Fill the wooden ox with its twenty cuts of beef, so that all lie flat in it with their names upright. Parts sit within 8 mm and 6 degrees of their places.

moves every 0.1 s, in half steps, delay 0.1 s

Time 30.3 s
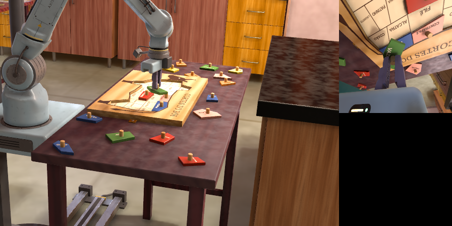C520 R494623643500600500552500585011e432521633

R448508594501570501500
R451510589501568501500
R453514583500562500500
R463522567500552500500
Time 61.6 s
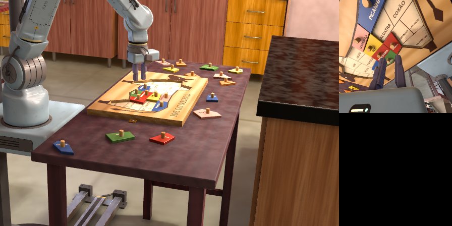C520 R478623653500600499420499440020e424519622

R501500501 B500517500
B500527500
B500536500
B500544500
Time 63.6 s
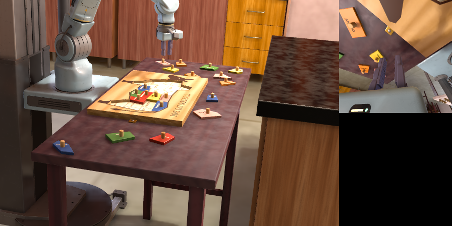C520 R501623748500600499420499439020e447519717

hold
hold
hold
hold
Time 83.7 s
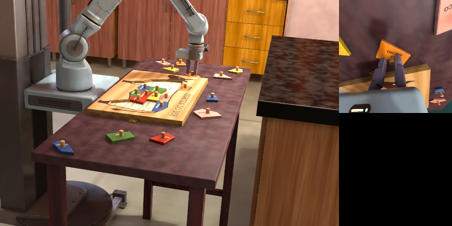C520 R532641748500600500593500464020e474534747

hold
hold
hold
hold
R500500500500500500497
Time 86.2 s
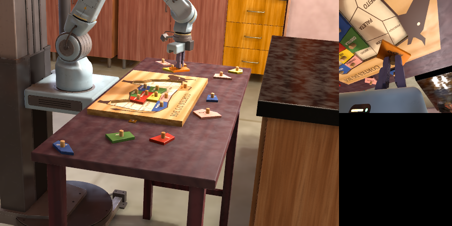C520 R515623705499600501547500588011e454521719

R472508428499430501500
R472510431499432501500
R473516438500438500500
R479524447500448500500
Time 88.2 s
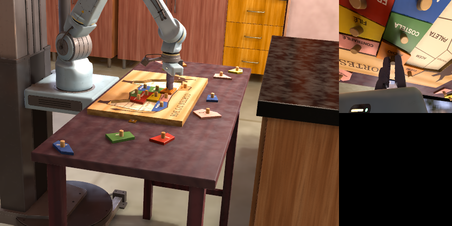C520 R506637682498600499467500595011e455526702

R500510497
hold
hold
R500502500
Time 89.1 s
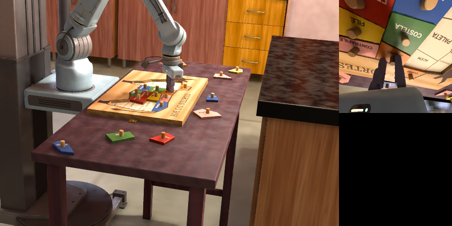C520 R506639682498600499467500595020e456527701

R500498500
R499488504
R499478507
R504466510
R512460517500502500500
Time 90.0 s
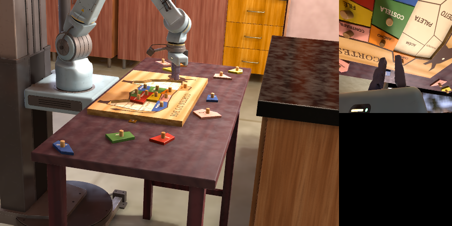C520 R512628690499600499470500595020e454523708

R572494595500508500500
R572494595500508500500e546520528
R571494594500508500500
R572496592501508499500
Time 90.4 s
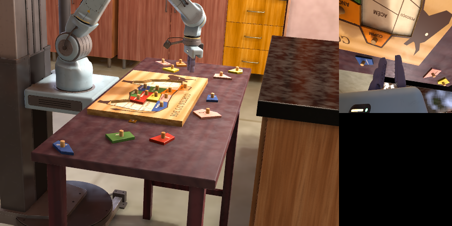C520 R527626710498600499476501597020e463527716

R572498595503508500500
R572500592500508500500
R574502593500508500500
R571502594500510500500
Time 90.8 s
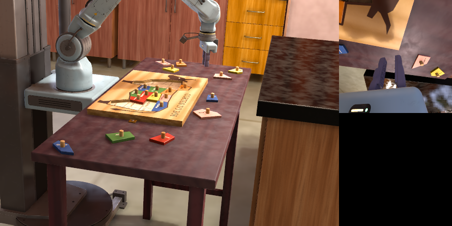C520 R543625730498600499482501598020e474533724

R571504591501510499500
R572506595501508499500
R574506593500508500500
R571508591500508500500
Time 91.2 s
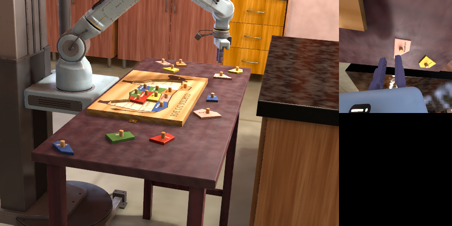C520 R559626751499600499488501599020e486544735

R568514585501508499500
R564520578501508499500
R556526571500506500500
R548532557500506500500
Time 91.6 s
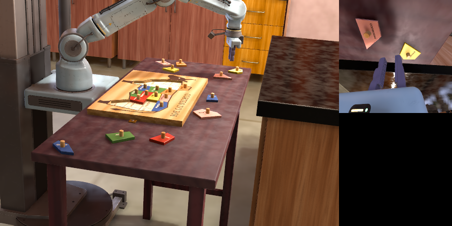C520 R574629770499600499494501600020e498561748

R533530538
R516522518
R506510506
hold
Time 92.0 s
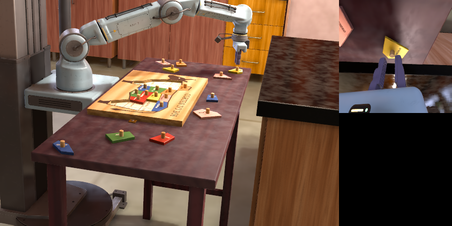C520 R581635779498600499497501600020e504577756

hold
hold
hold
R500506500
R500514500
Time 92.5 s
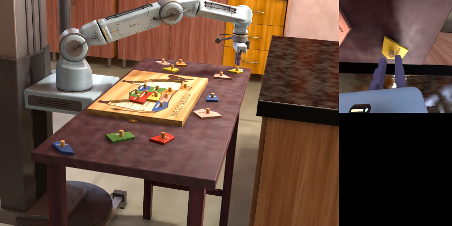C520 R581635779499600499497501600020e504578756

R499520499
R500522497
R500520497
R500516497
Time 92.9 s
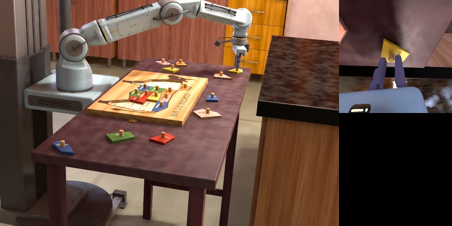C520 R581639779499600499497501600020e505578755

R500508497
hold
hold
R500500500499500499489
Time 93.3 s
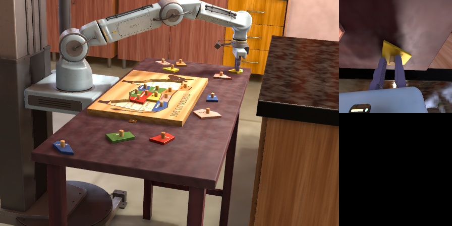C520 R581641779499600499497501600020e505579755

hold
hold
hold
hold
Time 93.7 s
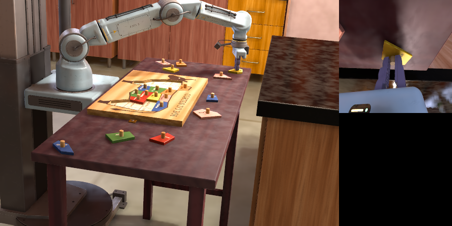C520 R581641779499600499497501600011e505578755

R500500500500500500497
hold
hold
R500484500
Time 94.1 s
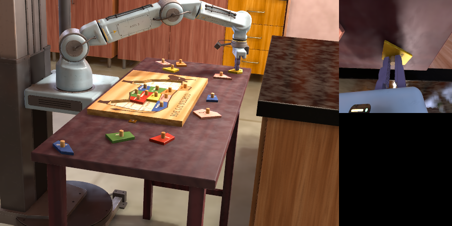C520 R581641779499600499497501600011e505578755

R499466499
R497448497
R490440493500496500500
R473446482500484500500
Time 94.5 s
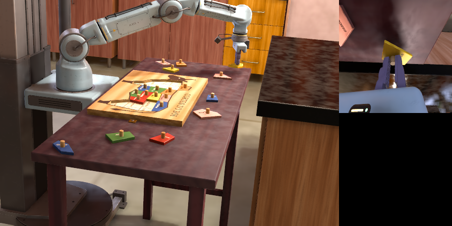C520 R581633778499600499496501600011e504576755

R454456467500474500500
R440472456501466501500
R434486453500462500500
R428492450500460500500
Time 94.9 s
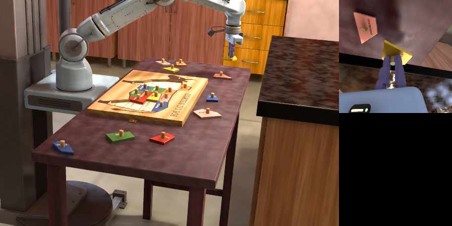C520 R570625770499600499476501597011e496558748

R416492441500454500500
R407492432500450500500e434422433
R401494430500446500500
R400494428500444500500
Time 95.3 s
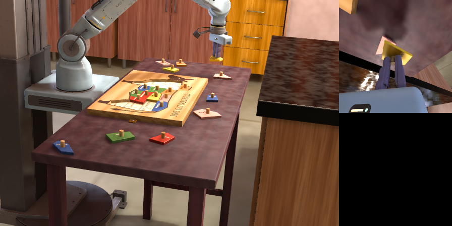C520 R552624757500600499444501583011e483541736

R400496428499444501500
R401498427499444501500
R403500428500446500500
R401502427500446500500
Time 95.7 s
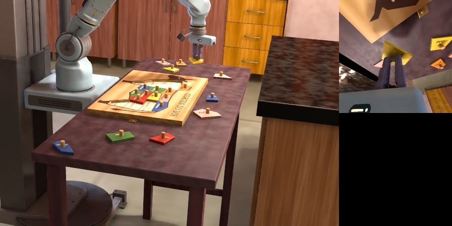C520 R530623741500600499415500552011e467528724

R403502428499446501500
R403504428499444501500
R403504428499446501500
R403506428500446503500
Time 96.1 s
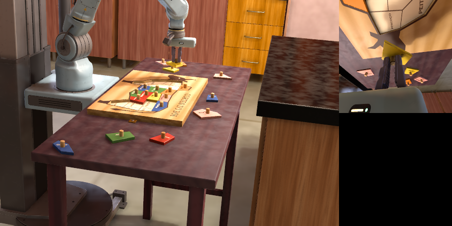C520 R508624726500600499401500514011e450520717

R403508425500444503500
R404510427499446501500
R414516436500452500500
R430524449500460500500
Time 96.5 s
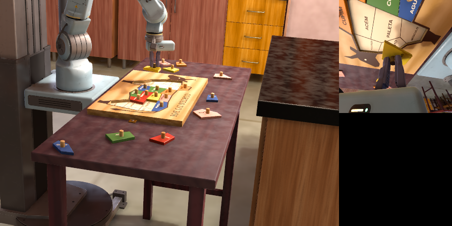C520 R487626710500600499403499474011e434515716

R456532465499474501500
R480532483499488501500
R494528494500494500500
R499520499
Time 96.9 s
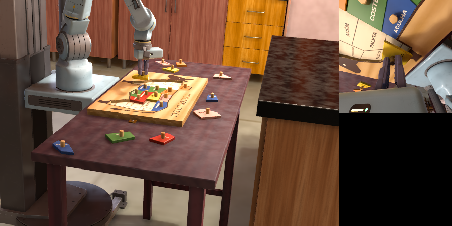C520 R479632704499600499409499458011e432515713

R500510500
hold
hold
hold
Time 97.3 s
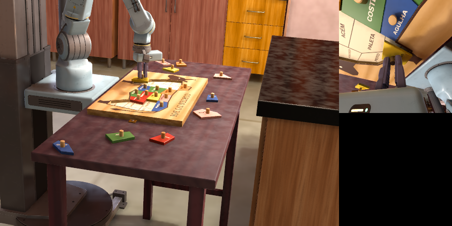C520 R479634704500600499409499458011e434516711

hold
hold
hold
R501500499
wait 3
R501502499
R504506499501500501500
R506510500
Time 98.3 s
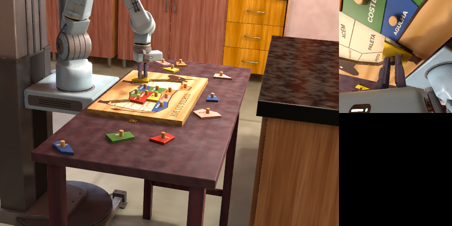C520 R479634704500600499409499458011e434516711

R503510500
R499510501
R499510501
R497510500
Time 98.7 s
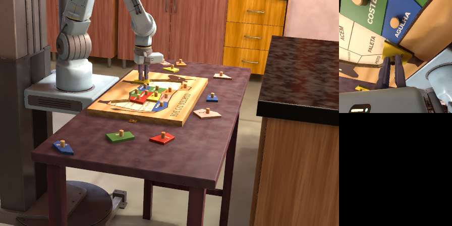C520 R480637704499600500409499458011e436517709

R496510499
R494508500
hold
hold
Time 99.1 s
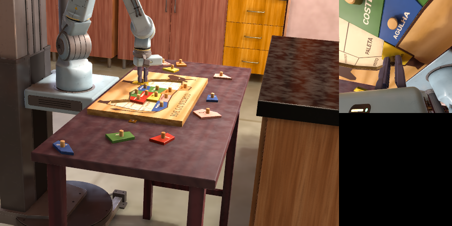C520 R479639704499600500409499458011e438518708

R500500500
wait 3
R500500500500500500509
hold
hold
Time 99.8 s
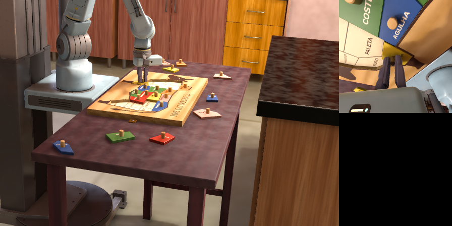C520 R479639704499600500409499458014e438518708

hold
hold
R499494499
R494486497
R496472501
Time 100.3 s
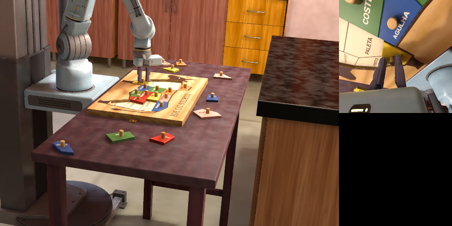C520 R479638703499600500409499458020e437517708

R502460513500502500500
R515456534
R528462560500504500500
R538472587500506500500
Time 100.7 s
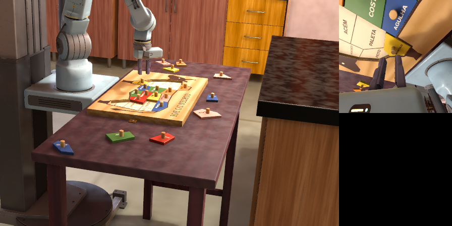C520 R480630707499600500409499459020e431515715

R544482604500506500500
R549490611500506500500
R550494612500508500500
R547498612500508500500
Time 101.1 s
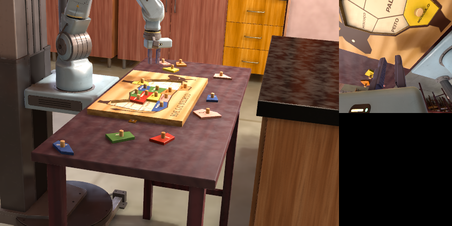C520 R489626728499600499407499463020e435514721

R547504612500506500500
R549512611500506500500
R547522610501508499500
R541530598501506499500
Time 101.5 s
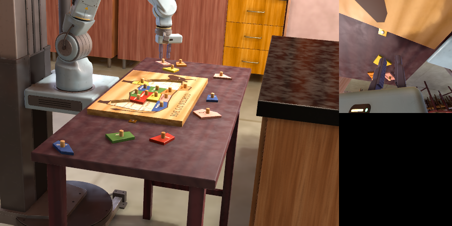C520 R500627752499600498405499467020e449519725

R534536580500504500500
R524532551500504500500
R512524525
R503512506
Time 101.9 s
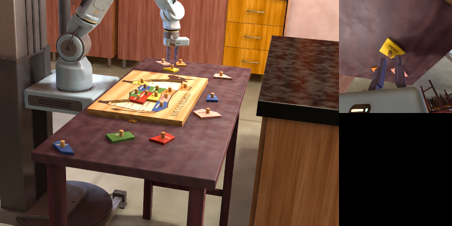C520 R507634769499600498404498471020e464526732

R500506500
R500502500
hold
hold
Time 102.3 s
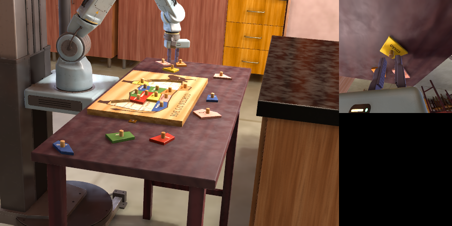C520 R508636770499600498404499471020e466526733

R500504500
R500510500
R500518500
R501522499
R503522500
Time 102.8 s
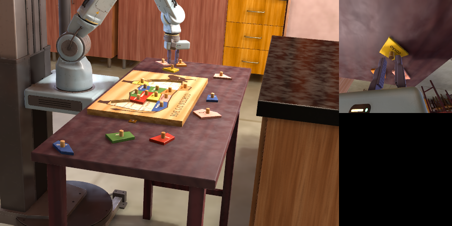C520 R508638770499600498404499471020e467527733

R504518501
R503510500
hold
hold
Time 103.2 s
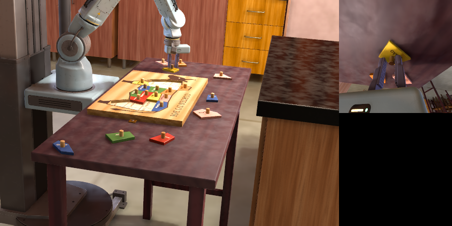C520 R509641770499600498404499471020e470529734

R501500501500500500489
hold
R500500500
hold
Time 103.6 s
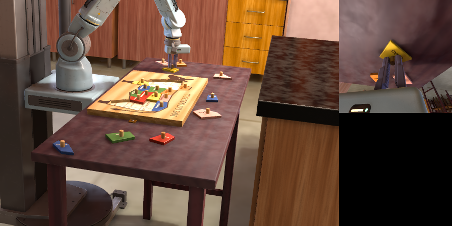C520 R509641770499600498404499471012e470529734

hold
R500500500500500500497
hold
hold
R500484500
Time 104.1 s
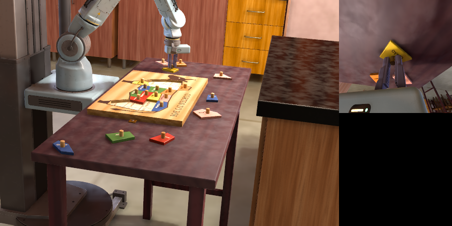C520 R509641770499600498404499471011e470529734

R500466500
R499450496500502500500
R497440489500504500500
R494442466500508500500
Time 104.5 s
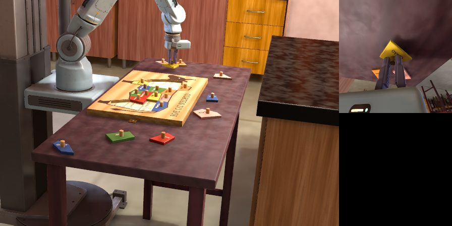C520 R509635770499600498404499472011e466526732

R492454439500514500500
R487472410500520500500
R481488393500524500500
R481494382500528500500
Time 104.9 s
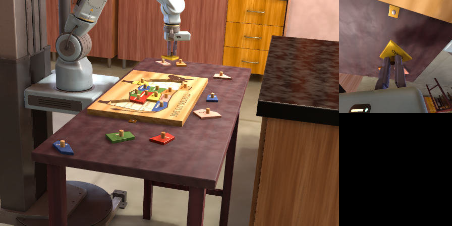C520 R507625758500600498402499482011e454520727

R481494379500530500500
R481494382499528501500
R481496382499528501500
R481496382500528500500
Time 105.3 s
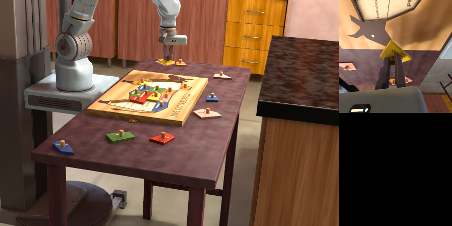C520 R502624732499600499400499503011e444517721

R481496382500528500500
R481498382500528500500
R481500382499528501500
R480502380499528501500
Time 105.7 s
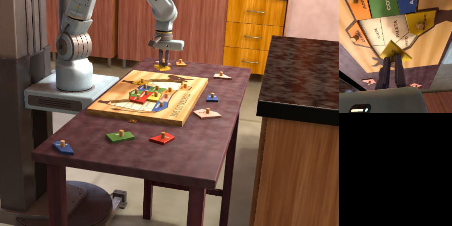C520 R498623706499600500403499524011e439517715

R481502382500528500500
R481502382500528500500
R480504380499528499500
R481506382499528499500
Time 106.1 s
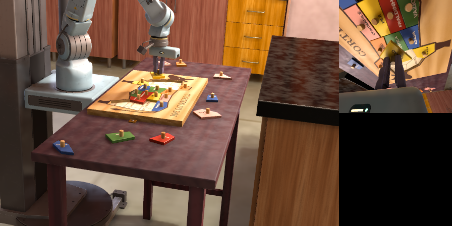C520 R494623681499600500410499545011e438519706

R480506380499528501500
R480506383499528501500
R481508384500528500500e500528436
R483516397500524500500
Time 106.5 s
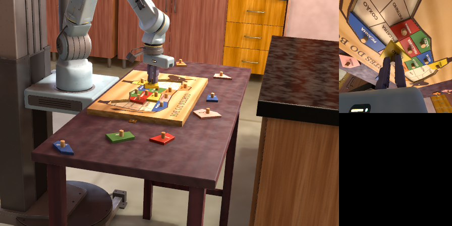C520 R489625655498600500422499563011e439523694

R486524414500520500500
R492530445500514500500
R495534473499506499500
R498530490
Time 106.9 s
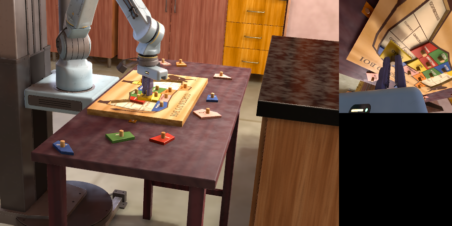C520 R486629636498600501433498574011e440530682

R500522497
hold
R500502503
hold
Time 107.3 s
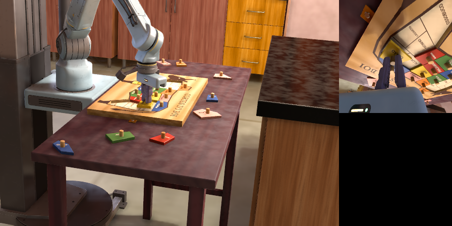C520 R486634635499600500433499574011e442532680

R500500500
hold
R499504501
R499508504
R499510504
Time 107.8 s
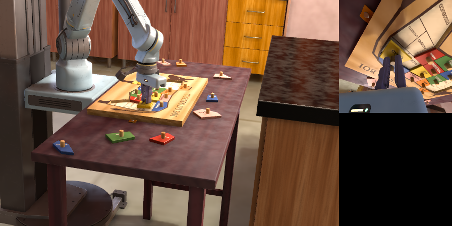C520 R486635635499600500433499574011e442532680

R500510503
R501510499
R501510499
R500510497
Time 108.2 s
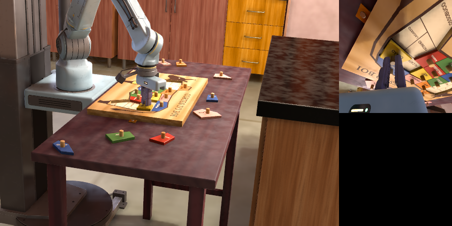C520 R486637635499600500433499574011e442532679

R500510497
R501508496
hold
hold
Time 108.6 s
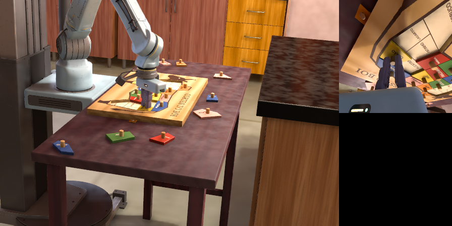C520 R486639635499600500433499574011e443533678

R500502500500502500509
hold
hold
hold
R500498500
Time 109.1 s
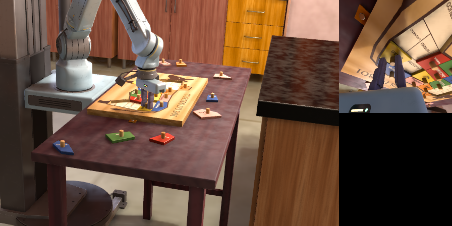C520 R486639635499600500434499575020e443534678

R499490501
R497480503
R493466499
R488458489
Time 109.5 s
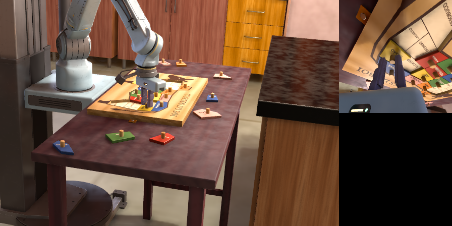C520 R485637635499600500433499575020e442532679

R475458465
R459466441
R446476420
R439486411500502500500
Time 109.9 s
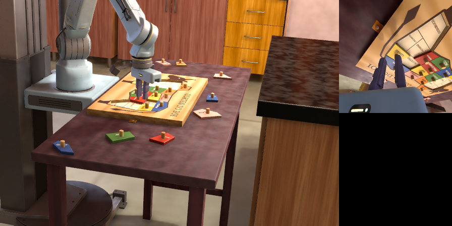C520 R480628628499600500433499575020e437531679

R435492406
R432494404
R435496406500502500500
R433498405
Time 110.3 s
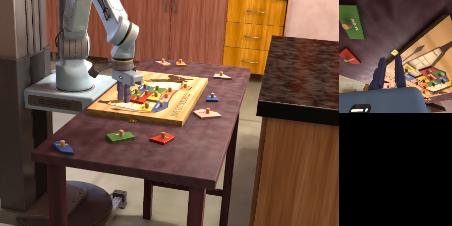C520 R467626608499600500434499575020e431535670

R432500406
R432504406499502501500
R435506406
R436508408500502500500
